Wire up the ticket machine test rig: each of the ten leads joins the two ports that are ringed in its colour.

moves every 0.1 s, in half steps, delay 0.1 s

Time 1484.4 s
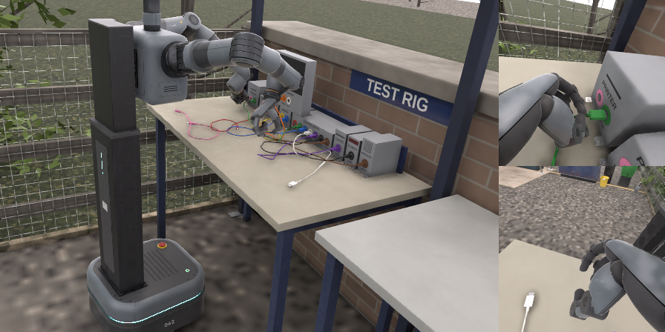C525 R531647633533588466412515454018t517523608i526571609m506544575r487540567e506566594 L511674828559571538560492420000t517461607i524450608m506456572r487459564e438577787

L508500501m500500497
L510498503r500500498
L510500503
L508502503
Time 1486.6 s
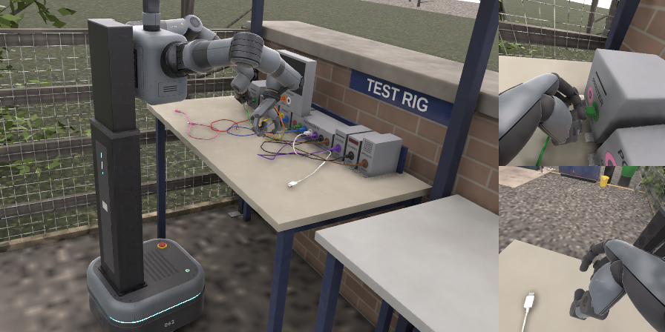C525 R530647633533588466412515454018t517523608i526571609m506544575r487540567e506566594 L516674828559571537560492420000t513452602i524459604m506455563r486458557e440580785

Lt505499501i500501499m500499498r500499498
L503502508t504503503i500497502m500499497r500499498
L507502509t503505504i500496503m500501500r500500499
L511502509i500497502m500501504r500501503
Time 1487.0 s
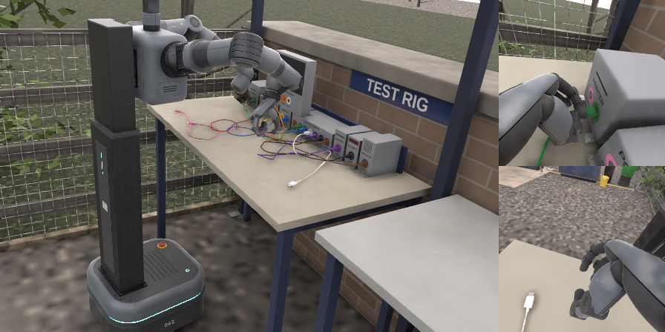C525 R530647632533588466412515454018t517523608i526571609m506544575r487540567e506566594 L515674828559571538560492420000t513453603i524456606m506454561r486457555e440580785

L515502510t503505503m500501505r500502504
L517502512t504499501i500502498m500501505r500502505
L519502512t506494498i500507494r500501502
R504502502 L523502513t507492498i500509493m500500499r500499500
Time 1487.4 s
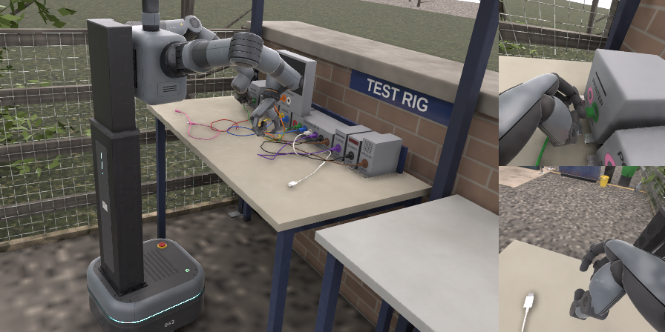C525 R530647632533588466412515454018t517523608i526571609m506544575r487540567e506566594 L516674828559572538560492421000t512452601i524457604m506456567r487459560e441581785

L523502515r500499498
L522502517i500505497
Lt507495501m500500498r500499498
L518502520
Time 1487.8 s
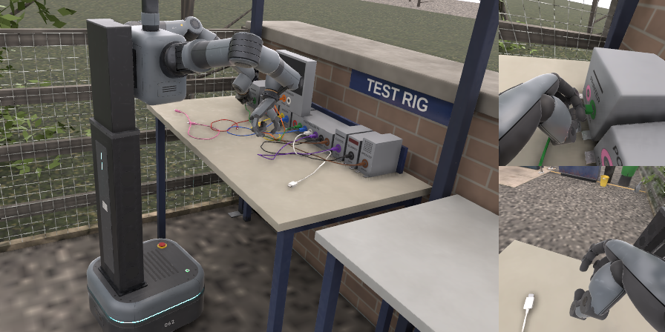C525 R530647632533588466412516454018t517523608i526571609m506544575r487540567e505566594 L517674827559572538561492421000t512449599i523462601m506455565r487458558e442582784

hold
hold
L518500520
L520498518
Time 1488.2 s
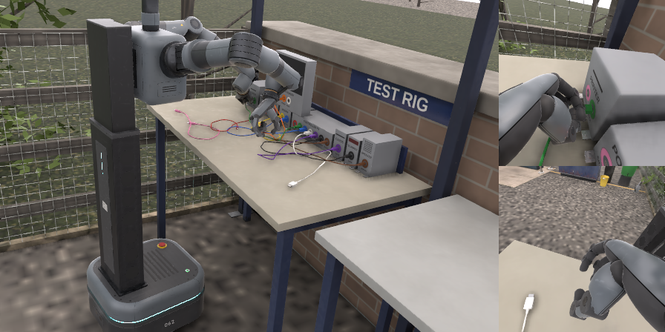C525 R530647632533588466412516454018t517523608i526571609m506544575r487540567e505566594 L517674827558572538561492421000t512449600i523462602m506455564r486457557e442582784

L520498516
L520498516
L518500518
L516502522
L518502520
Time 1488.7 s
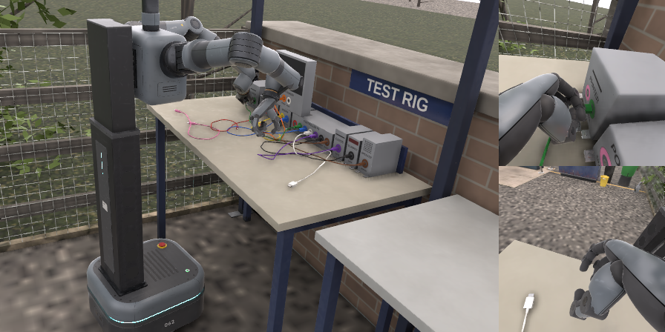C525 R530647632533588466412515454018t517523608i526571609m506544575r487540567e505566594 L517674827558572538561492421000t512448600i523462602m506455564r486457557e442582784

L518500520
L522500521
L524500521
L526500521
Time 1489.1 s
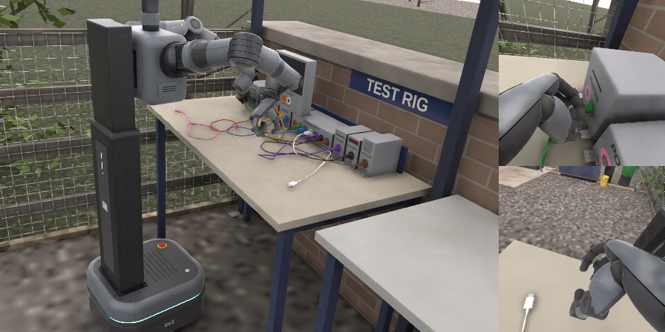C525 R530647632533588466412516454018t517523608i526571609m506544575r487540567e505566594 L518674827558572538561492421000t512448599i523462602m506455564r486457557e442582784

R507502507 L530500523
L532500524
L533500526
L533500526
